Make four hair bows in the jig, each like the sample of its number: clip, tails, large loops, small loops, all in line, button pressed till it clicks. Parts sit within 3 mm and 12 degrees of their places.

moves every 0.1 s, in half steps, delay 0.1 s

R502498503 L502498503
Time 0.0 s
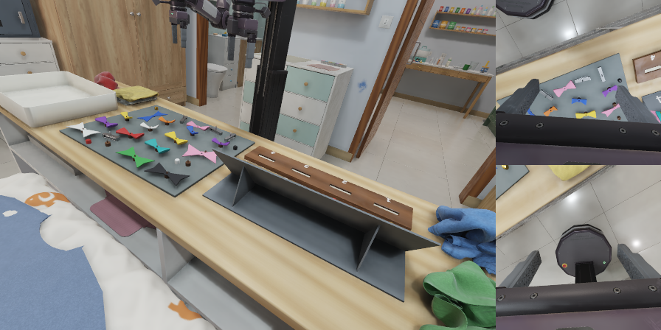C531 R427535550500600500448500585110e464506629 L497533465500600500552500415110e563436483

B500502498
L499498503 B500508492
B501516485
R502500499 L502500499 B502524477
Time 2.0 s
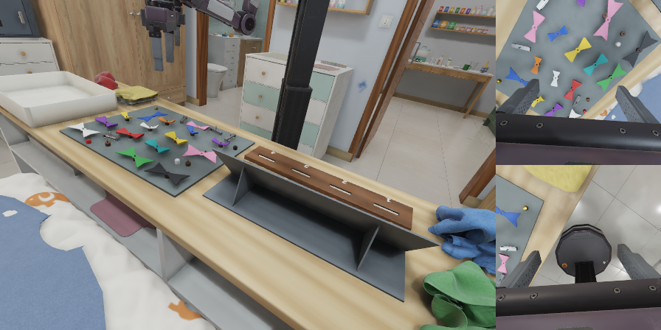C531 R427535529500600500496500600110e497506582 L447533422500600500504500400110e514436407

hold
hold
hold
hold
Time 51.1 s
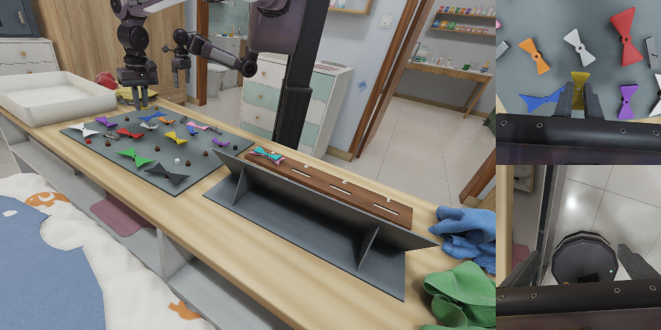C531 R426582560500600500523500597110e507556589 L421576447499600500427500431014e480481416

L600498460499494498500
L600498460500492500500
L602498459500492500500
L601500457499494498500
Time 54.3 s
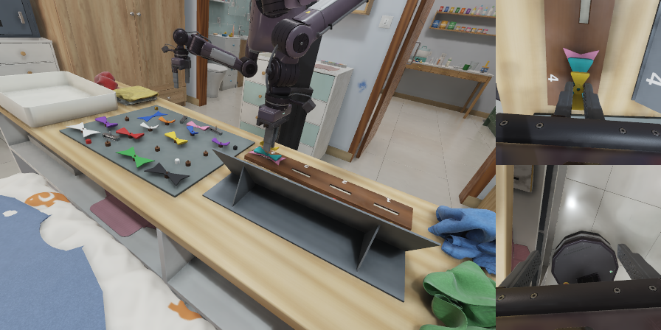C531 R426582560500600500523500597110e507556589 L525580408500600500444500417014e579466433

L503514501e487492487
L501510502e488492489
L501510502e487490487
L504508502e485492488
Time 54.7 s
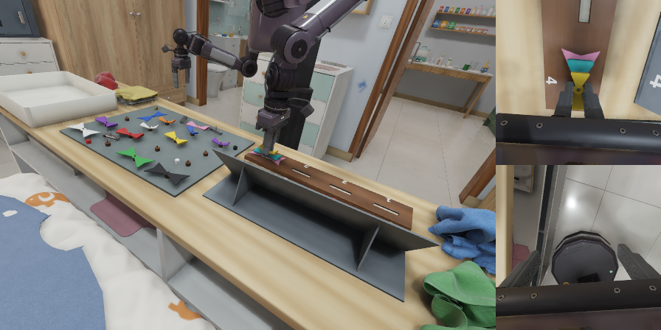C531 R426582560500600500523500597110e507556589 L525584408500600500444500417014e576464430

L503504501
hold
hold
L501498502500500500511
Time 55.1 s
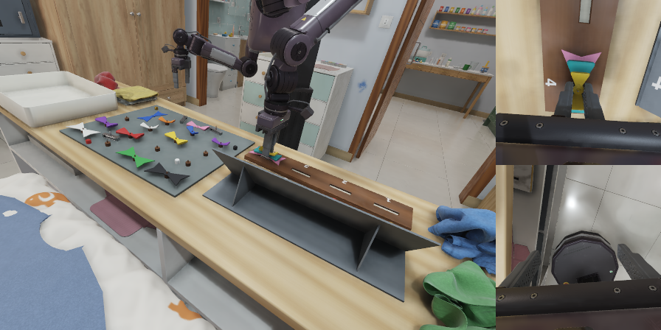C531 R426582560500600500523500597110e507556589 L525585408500600500444500417014e574463429

hold
hold
hold
hold
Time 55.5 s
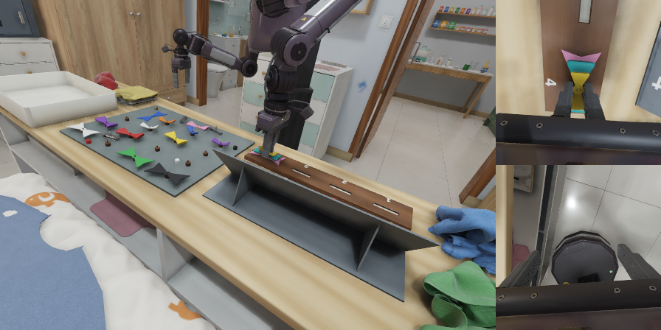C531 R426582560500600500523500597110e507556589 L525585408500600500444500417022e574463429

hold
L501496502
L501484502e493480500
L499472506e487464501
L479464516
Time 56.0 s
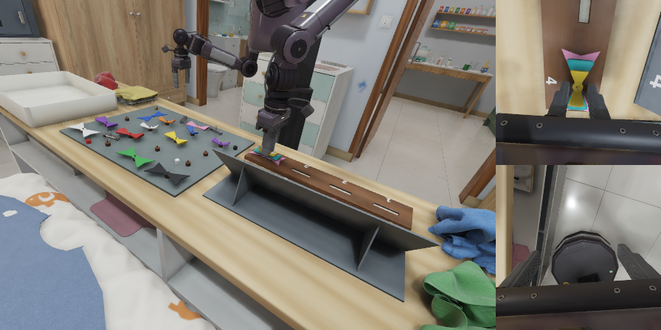C531 R426582560500600500523500597110e507556589 L525583408500600500444500417025e574461429

L454462529
L434476542
L422492549
L426500544
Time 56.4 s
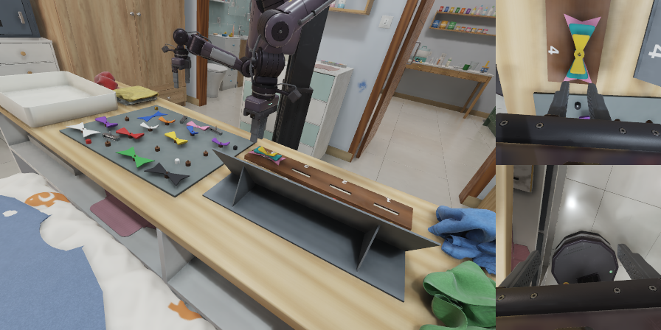C531 R426582560500600500523500597110e507556589 L514576415500600500444500417025e570458427

L438500537
L458498527
L477498519e485518484
L492498510
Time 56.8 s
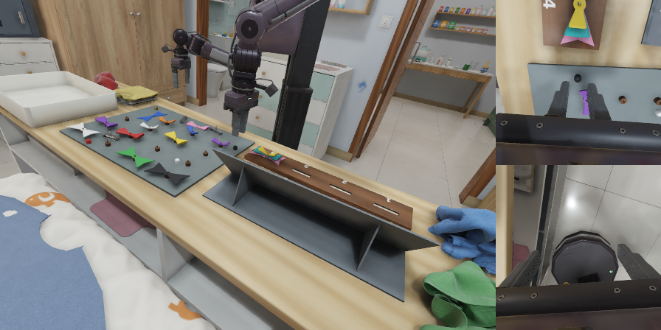C531 R426582560500600500523500597110e507556589 L501577421500600500444500417025e562463418

hold
hold
hold
L501510502
L501522502
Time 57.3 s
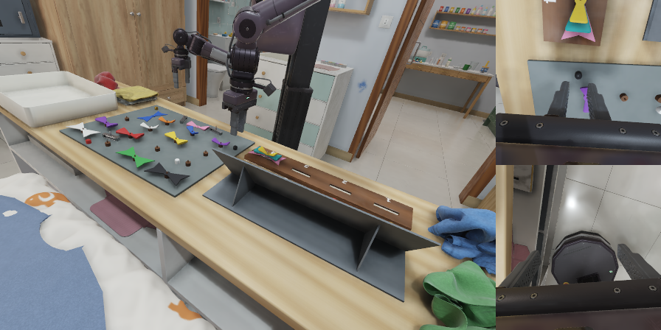C531 R426582560500600500523500597110e507556589 L501577422500600500444500417025e561465417

L501536502
L503546501
L503542501
L501532502
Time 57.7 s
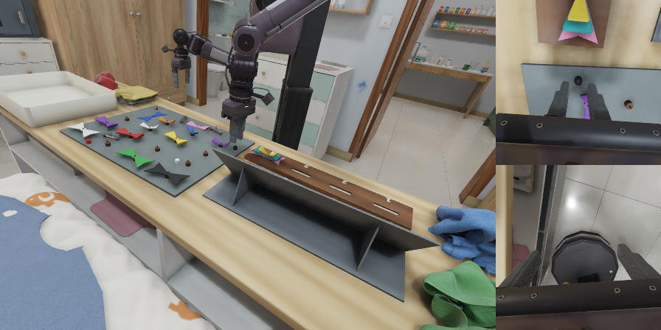C531 R426582560500600500523500597110e507556589 L501585422500600500444501417025e557467414

L501522502
L502512503
L503504501
L503500501
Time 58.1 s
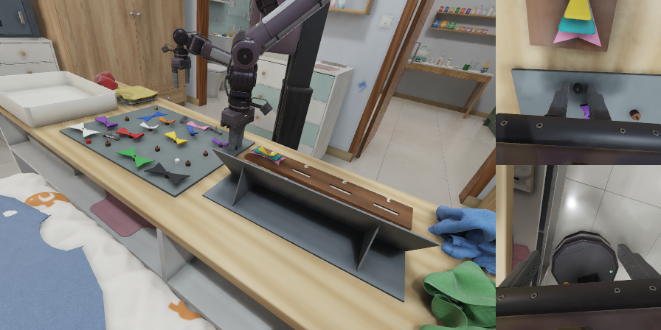C531 R426582560500600500523500597110e507556589 L501590422500600500444500417025e553468412

hold
L501498502498500501482
hold
L502498503500500500500
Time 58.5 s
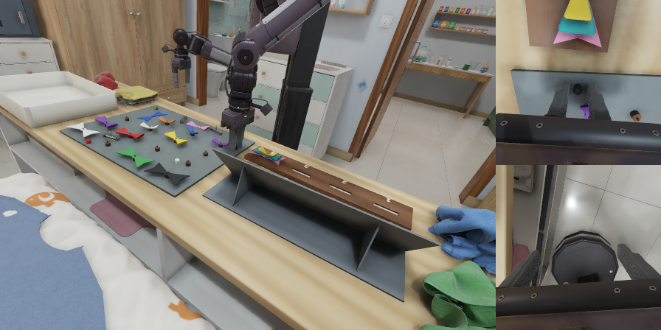C531 R426582560500600500523500597110e507556589 L501590422500600500444500417025e553468412

hold
hold
hold
hold
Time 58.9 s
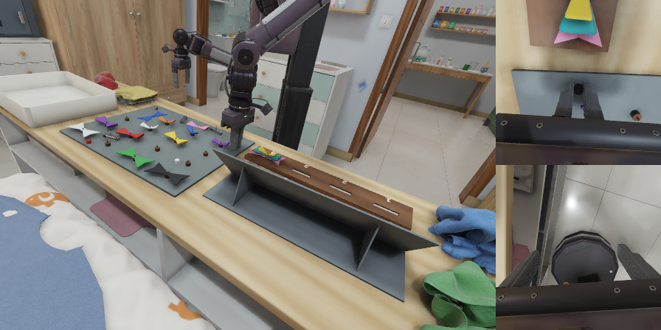C531 R426582560500600500523500597110e507556589 L501590422500600500444500417013e553468412

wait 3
L501490502
L501476502
L503452501e531490518
L508434497e542484528
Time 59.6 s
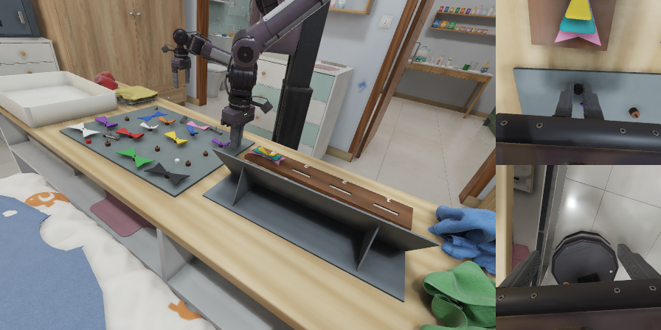C531 R426582560500600500523500597110e507556589 L501589422500600500444500417013e555467413

L533444484e551474539
L559466470e553468547
L576486459e547468548
L580500454e540474544
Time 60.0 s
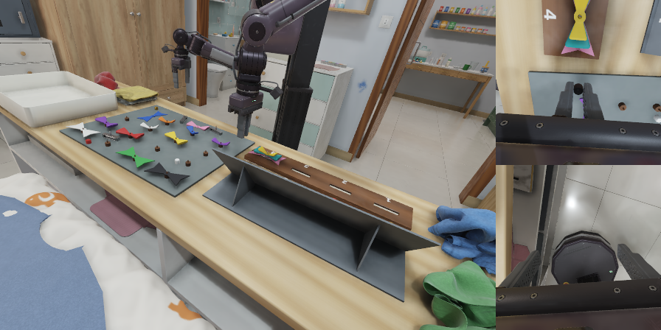C531 R426582560500600500523500597110e507556589 L507577418500600500444500417013e566462421

L571510459
L556512469
L539508480
L524504489e497486502
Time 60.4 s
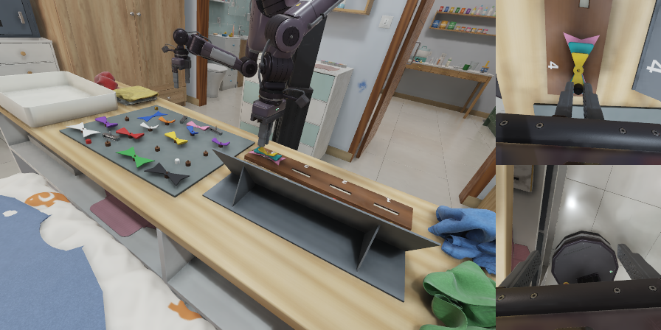C531 R426582560500600500523500597110e507556589 L521578410500600500444500417013e572457429

L514500496
L504498500
hold
hold
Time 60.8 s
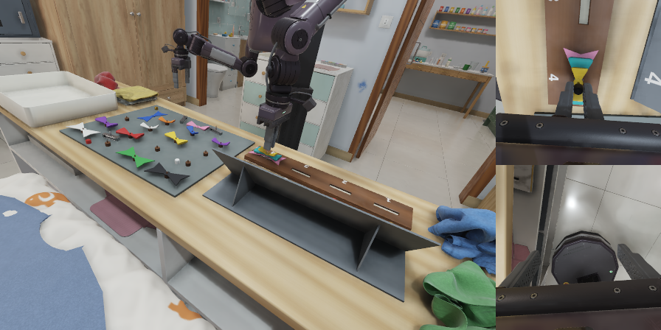C531 R426582560500600500523500597110e507555589 L525579407500600500444500417013e572455429

L501506502
L501514502
L501514502
L501510502
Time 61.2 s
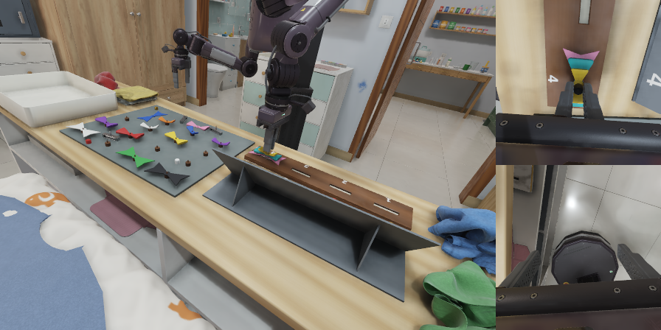C531 R426582560500600500523500597110e507555589 L525581408500600500444500417013e571456428

hold
hold
L501500502
hold
hold
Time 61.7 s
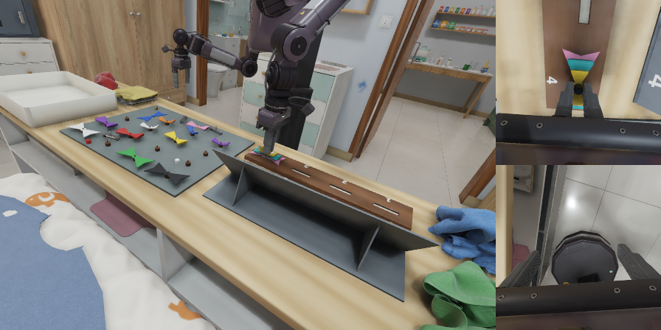C531 R426582560500600500523500597110e507555589 L525583407500600500444500417013e571457428

L501502502
L501506502
L501508502
L503512501
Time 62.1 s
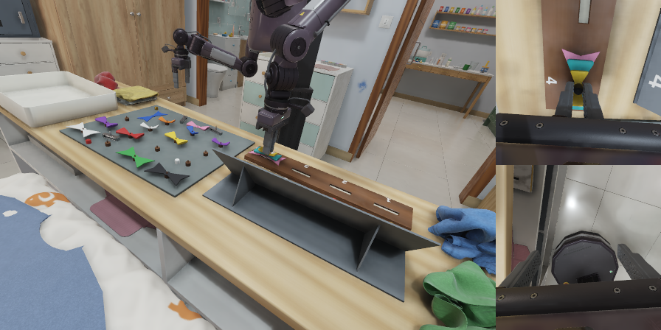C531 R426582560500600500523500597110e507555589 L525583407500600500444500417013e571457427

L501510502
hold
hold
hold
L501504502
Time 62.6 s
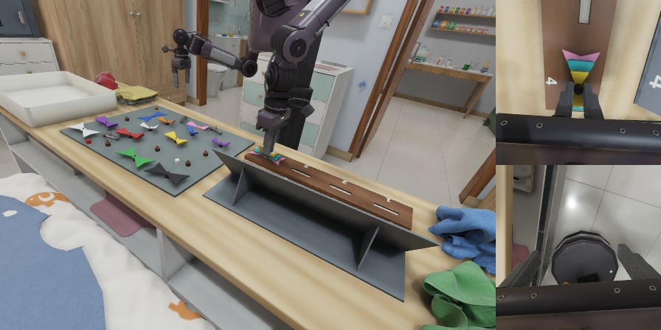C531 R426582560500600500523500597110e507555589 L525583407500600500444500417013e570458427

L503500501
L503496501
L501494502
L501492502
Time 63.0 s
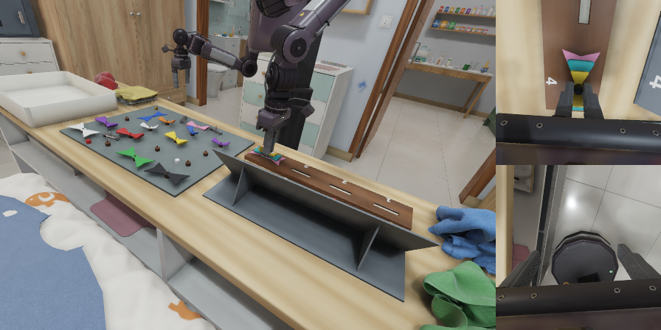C531 R426582560500600500523500597110e507556589 L525583407500600500444500417013e571457427

hold
hold
hold
L502502503
L502506503500500500512
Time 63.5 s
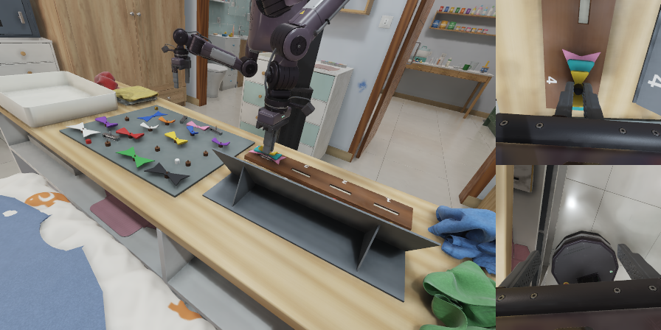C531 R426582560500600500523500597110e507555589 L525582407500600500444500417013e571457428

hold
hold
hold
hold
